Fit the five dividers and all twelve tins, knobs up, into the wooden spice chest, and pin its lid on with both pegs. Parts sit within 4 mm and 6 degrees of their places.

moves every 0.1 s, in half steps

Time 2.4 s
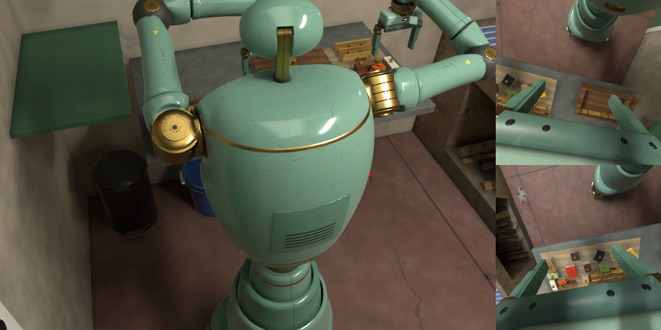C546 R602696557500600500405500469110e643672506 L508697528499600499405499470110e439638506

hold
B501498504
B503492514
R500500500 L500500500 B507483528
B511475541
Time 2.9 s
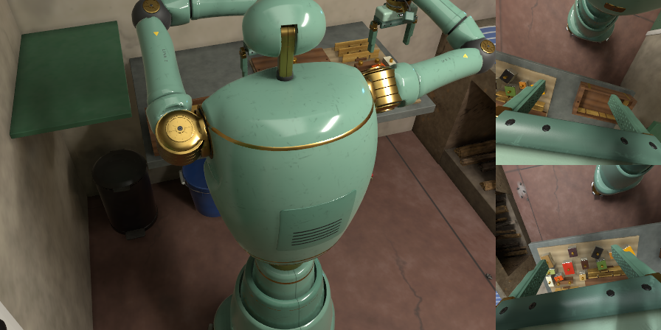C546 R599696564500600500407500464110e643672513 L507697530499600500406499465110e439638505

B515468553
B518462563
B520457571
B521455576
B522454578
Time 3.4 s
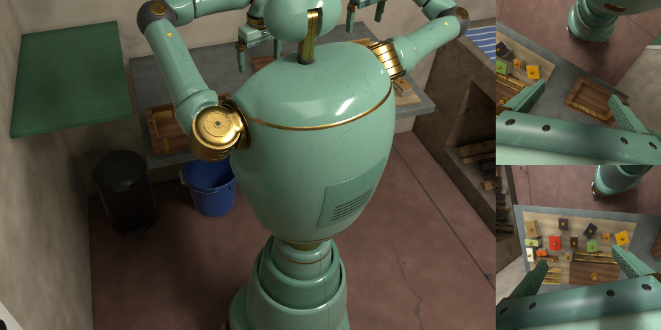C546 R583696597500600500418500442110e639672555 L502697542499600499418499443110e442638501

B522453578
B521456573
B519459568
B516465559
B513471548
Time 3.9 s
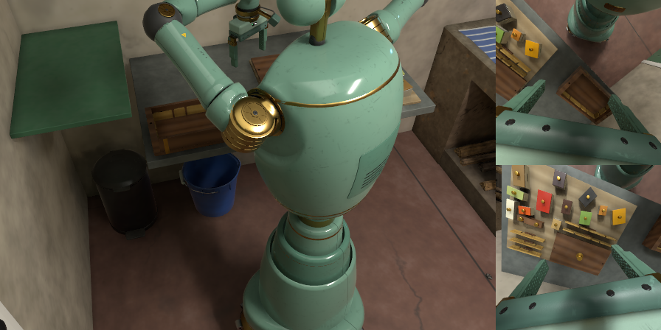C546 R560697625500600499435500424110e623672600 L494697552500600499434499425110e446638497

B510478535
B506487521
hold
hold
hold
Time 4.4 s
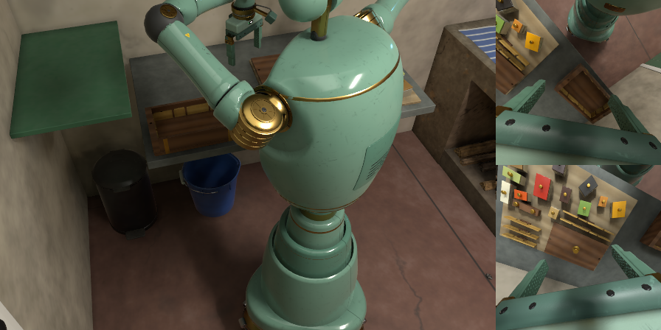C546 R554696630500600500439500421110e617672611 L492697553500600499438499422110e447638497

hold
hold
hold
hold
hold
